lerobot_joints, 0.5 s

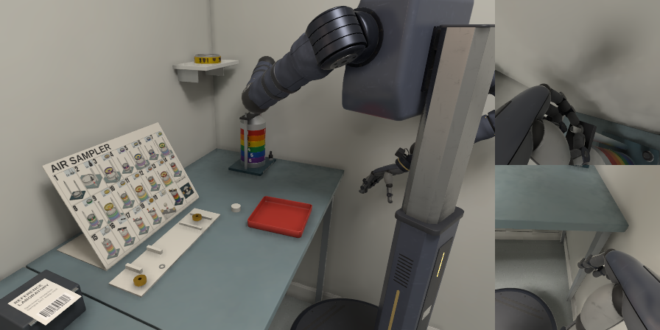R joints -57 25 -6 115 25 -18 15, 150 -201 -13, -7 37 -93, 100 -3 -8, 96, tips 15 -12 123, 21 106 124, 4 106 125, -13 107 122, -28 104 102. L joints 56 0 -53 66 24 -72 31, 659 -53 235, -1 1 -100, -95 31 1, 4, tips 17 -32 107, 18 -59 108, 6 -44 67, -10 -42 60, -22 -41 54. Torso joints 844. Camera -404 827 572, 73 -56 -40, -61 -79 -1
{"right_j1.pos": -57.3, "right_j2.pos": 24.8, "right_j3.pos": -6.4, "right_j4.pos": 115.0, "right_j5.pos": 25.3, "right_j6.pos": -18.2, "right_j7.pos": 15.0, "right_grip.pos": 100, "right_thumb_x.pos": 14.9, "right_thumb_y.pos": -12.1, "right_thumb_z.pos": 123.1, "right_index_x.pos": 21.1, "right_index_y.pos": 105.7, "right_index_z.pos": 124.2, "right_middle_x.pos": 4.0, "right_middle_y.pos": 106.4, "right_middle_z.pos": 125.3, "right_ring_x.pos": -12.5, "right_ring_y.pos": 106.7, "right_ring_z.pos": 121.6, "right_little_x.pos": -28.2, "right_little_y.pos": 104.4, "right_little_z.pos": 102.2, "left_j1.pos": 56.5, "left_j2.pos": 0.1, "left_j3.pos": -52.6, "left_j4.pos": 65.8, "left_j5.pos": 24.4, "left_j6.pos": -72.0, "left_j7.pos": 30.8, "left_grip.pos": 5, "left_thumb_x.pos": 17.3, "left_thumb_y.pos": -32.1, "left_thumb_z.pos": 106.9, "left_index_x.pos": 18.3, "left_index_y.pos": -58.8, "left_index_z.pos": 107.8, "left_middle_x.pos": 6.4, "left_middle_y.pos": -44.2, "left_middle_z.pos": 67.4, "left_ring_x.pos": -9.9, "left_ring_y.pos": -41.5, "left_ring_z.pos": 60.3, "left_little_x.pos": -21.6, "left_little_y.pos": -40.6, "left_little_z.pos": 54.2, "t1.pos": 843.8}

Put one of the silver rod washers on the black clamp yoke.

{"right_j1.pos": -57.3, "right_j2.pos": 24.7, "right_j3.pos": -6.4, "right_j4.pos": 115.0, "right_j5.pos": 25.3, "right_j6.pos": -18.2, "right_j7.pos": 15.0, "right_grip.pos": 100, "right_thumb_x.pos": 14.9, "right_thumb_y.pos": -12.0, "right_thumb_z.pos": 123.1, "right_index_x.pos": 21.1, "right_index_y.pos": 105.6, "right_index_z.pos": 124.3, "right_middle_x.pos": 3.9, "right_middle_y.pos": 106.3, "right_middle_z.pos": 125.3, "right_ring_x.pos": -12.6, "right_ring_y.pos": 106.7, "right_ring_z.pos": 121.6, "right_little_x.pos": -28.2, "right_little_y.pos": 104.3, "right_little_z.pos": 102.2, "left_j1.pos": 57.2, "left_j2.pos": 0.4, "left_j3.pos": -52.1, "left_j4.pos": 67.1, "left_j5.pos": 25.0, "left_j6.pos": -73.7, "left_j7.pos": 30.7, "left_grip.pos": 10, "left_thumb_x.pos": 17.3, "left_thumb_y.pos": -29.1, "left_thumb_z.pos": 106.9, "left_index_x.pos": 17.9, "left_index_y.pos": -63.0, "left_index_z.pos": 108.6, "left_middle_x.pos": 6.4, "left_middle_y.pos": -44.2, "left_middle_z.pos": 67.2, "left_ring_x.pos": -9.9, "left_ring_y.pos": -41.6, "left_ring_z.pos": 59.5, "left_little_x.pos": -21.4, "left_little_y.pos": -40.6, "left_little_z.pos": 54.2, "t1.pos": 843.9}
